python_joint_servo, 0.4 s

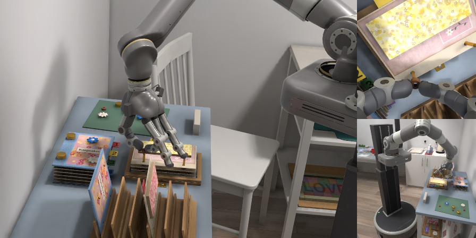R joints -4 63 55 101 -72 65 -120, 422 381 85, -14 -1 -99, -99 -7 14, 8, tips 0 -18 158, 30 105 172, 0 13 160, -30 101 173. Torso joints 831. Base. Camera -428 1441 866, 51 -73 -45, -79 -60 7
arm.servo_j([-0.070, 1.091, 0.960, 1.758, -1.250, 1.136, -2.093])
arm.gripper.move(0.008)
arm.move_thumb(0.000, -0.018, 0.158)
arm.move_index(0.030, 0.105, 0.172)
arm.move_middle(0.000, 0.013, 0.160)
arm.move_ring(-0.030, 0.101, 0.173)
torso.move(0.831)
base.move(0.000, 0.000, 0.000)

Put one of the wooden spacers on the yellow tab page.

arm.servo_j([-0.090, 1.130, 0.926, 1.747, -1.269, 1.096, -2.069])
arm.gripper.move(0.000)
arm.move_thumb(0.000, -0.015, 0.157)
arm.move_index(0.030, 0.111, 0.168)
arm.move_middle(0.000, 0.009, 0.158)
